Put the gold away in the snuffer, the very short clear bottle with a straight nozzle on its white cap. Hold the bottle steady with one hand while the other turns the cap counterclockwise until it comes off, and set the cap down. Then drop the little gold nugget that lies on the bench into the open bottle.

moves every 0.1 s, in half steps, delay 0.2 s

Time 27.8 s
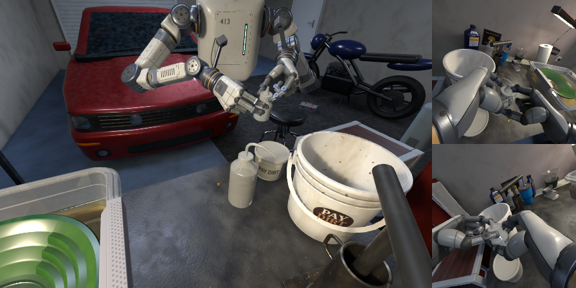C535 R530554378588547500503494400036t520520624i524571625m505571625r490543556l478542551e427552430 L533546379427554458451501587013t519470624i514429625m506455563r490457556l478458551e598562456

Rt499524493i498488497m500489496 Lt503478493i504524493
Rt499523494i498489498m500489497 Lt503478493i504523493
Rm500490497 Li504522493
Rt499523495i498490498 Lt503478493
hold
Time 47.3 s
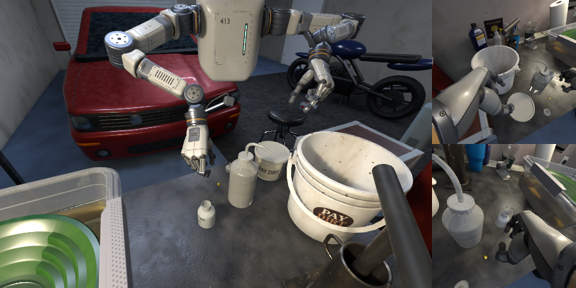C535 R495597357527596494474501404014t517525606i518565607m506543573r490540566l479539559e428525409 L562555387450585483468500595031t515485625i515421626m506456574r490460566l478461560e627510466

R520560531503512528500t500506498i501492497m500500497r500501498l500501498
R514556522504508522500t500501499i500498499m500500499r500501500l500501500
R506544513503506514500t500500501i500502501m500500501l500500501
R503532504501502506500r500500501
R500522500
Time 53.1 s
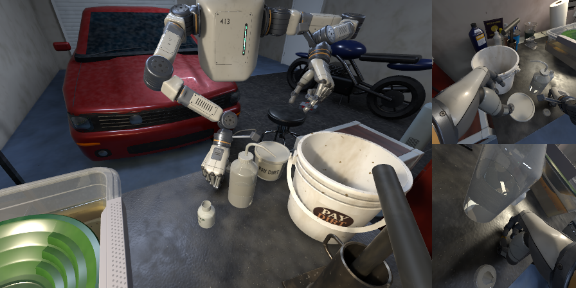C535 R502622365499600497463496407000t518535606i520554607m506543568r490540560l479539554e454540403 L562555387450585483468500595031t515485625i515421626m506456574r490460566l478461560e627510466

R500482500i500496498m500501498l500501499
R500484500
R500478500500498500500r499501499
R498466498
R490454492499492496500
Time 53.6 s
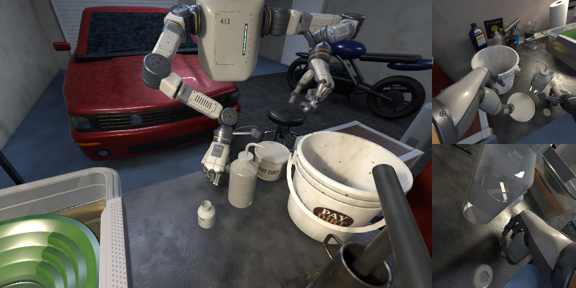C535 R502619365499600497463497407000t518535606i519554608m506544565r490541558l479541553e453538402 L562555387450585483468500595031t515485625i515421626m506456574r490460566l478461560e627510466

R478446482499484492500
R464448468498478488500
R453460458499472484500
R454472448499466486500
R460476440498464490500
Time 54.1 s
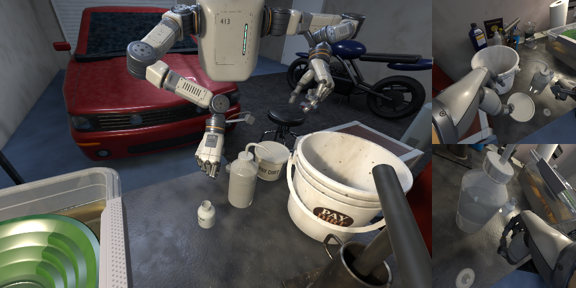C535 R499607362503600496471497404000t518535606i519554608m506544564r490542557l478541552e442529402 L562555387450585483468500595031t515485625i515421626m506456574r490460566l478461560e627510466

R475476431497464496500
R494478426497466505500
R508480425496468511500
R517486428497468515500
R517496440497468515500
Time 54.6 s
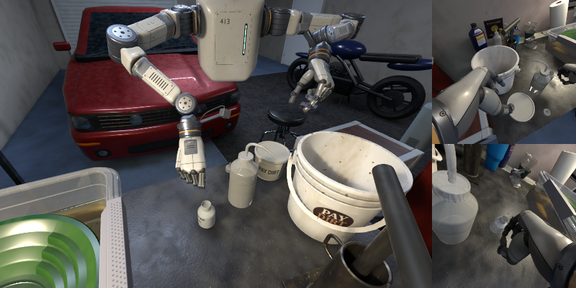C535 R489599344511599498506497400000t518535606i519554608m506544564r490542557l478541552e433520404 L562555387450585483468500595031t515485625i515421626m506456574r490460566l478461560e627510466

R511508459498470511500
R504514479499478504500
R502512491498486502500
R500510500498492500500
hold
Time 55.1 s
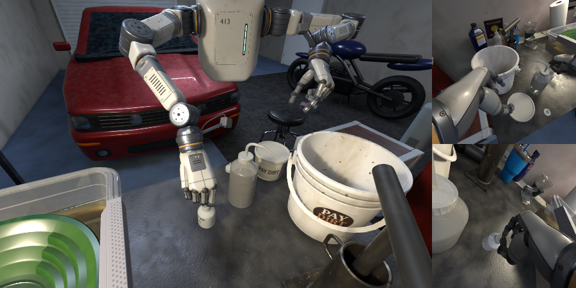C535 R492599330502600497533497406000t518535606i519554608m506544564r490542557l478541552e444517398 L562555386450585483468500595031t515485625i515421626m506456574r490460566l478461560e627510466

hold
hold
R502504500t500501499i500498499
R502506500t501500500i500499500
Rt500498500i500502500
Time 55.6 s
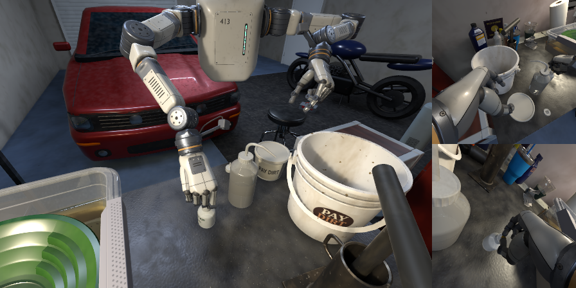C535 R492600330502600496536496407000t518535606i519554608m506544564r490542557l478541552e445518398 L562555386450585483468500595031t515485625i515421626m506456574r490460566l478461560e627510466

Rt500495500i500504500
Rt499493500i499510499m500500502r500500502l500500502
Rt500497500i499508500m500498504r501498503
Rm500500506r500499506l500498505
Rt500502500m500500506
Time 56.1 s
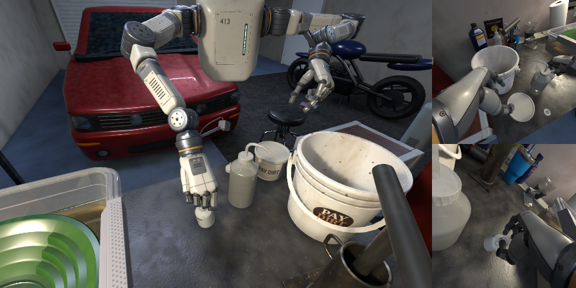C535 R492601330502600496536496407006t518530606i519558608m506544564r490542558l478541552e445518398 L562555387450585483468500595031t515485625i515421626m506456574r490460566l478461560e627510466

R500494500m500500506r500500504l500500503
R500486500l501500502
R500472500m500500502r500500502l501500502
R496458501498500500500
R489442504493500497500
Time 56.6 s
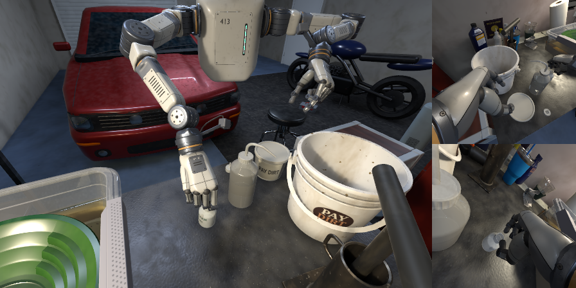C535 R492599330502600496536496407008t518530606i518563608m506543573r490540565l478540558e444517398 L562555386450585483468500595031t515485625i515421626m506456574r490460566l478461560e627510466

R481432508487500494500m500500501
R471430509482500493500
R469436510480500491500
R475454509482500493500
R483470505487500496500
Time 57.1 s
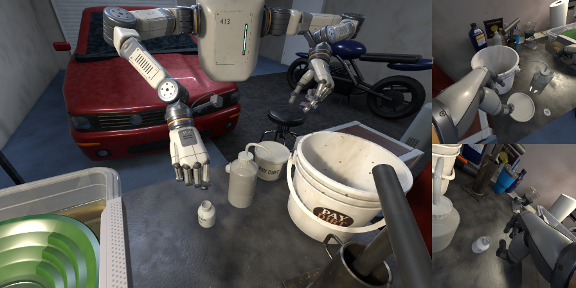C535 R487582331506599485536484408008t518530606i518563608m506543574r490540566l479539559e433510403 L562555387450585483468500595031t515485625i515421626m506456574r490460566l478461560e627510466

R490486502
R498498500500498498500
hold
R500500500500500500500
hold
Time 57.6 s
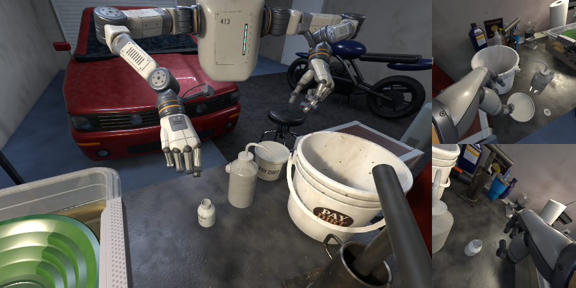C535 R484576332509597477536476410008t518530606i518563608m506543574r490540566l479539559e425510408 L562555386450585483468500595031t515485625i515421626m506456574r490460566l478461560e627510466

hold
hold
hold
hold
hold
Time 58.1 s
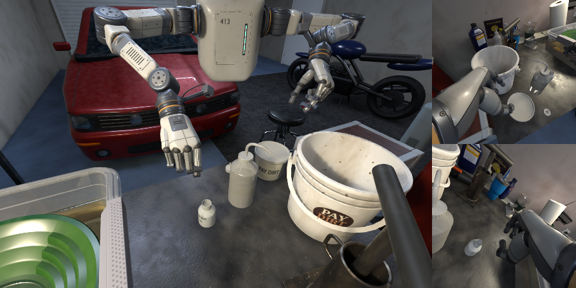C535 R484576332509597477535476410008t518530606i518563608m506543574r490540566l479539559e425510408 L562555387450585483468500595031t515485625i515421626m506456574r490460566l478461560e627510466

hold
hold
hold
hold
hold
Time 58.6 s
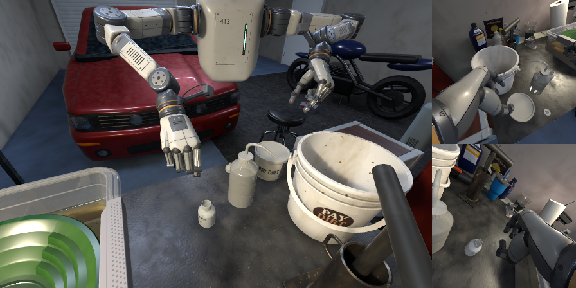C535 R484576332509597477535476410008t518530606i518563608m506543574r490540566l479539559e425510408 L562555387450585483468500595031t515485625i515421626m506456574r490460566l478461560e627510466

hold
hold
hold
hold
hold
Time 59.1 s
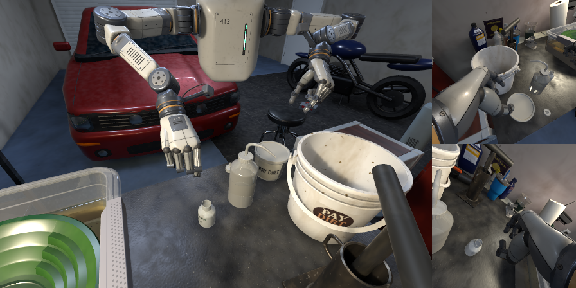C535 R484576332509597477536476410008t518530606i518563608m506543574r490540566l479539559e425510408 L562555387450585483468500595031t515485625i515421626m506456574r490460566l478461560e627510466

hold
hold
hold
hold
hold
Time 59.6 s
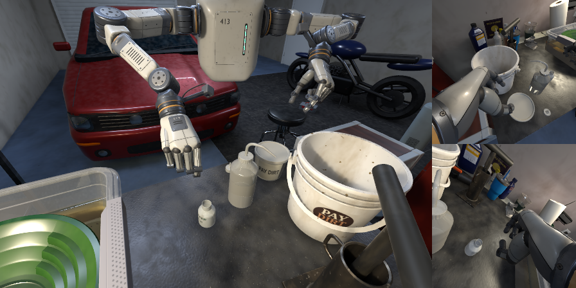C535 R484576332509597477536476410008t518530606i518563608m506543574r490540566l479539559e425510408 L562555387450585483468500595031t515485625i515421626m506456574r490460566l478461560e627510466

done
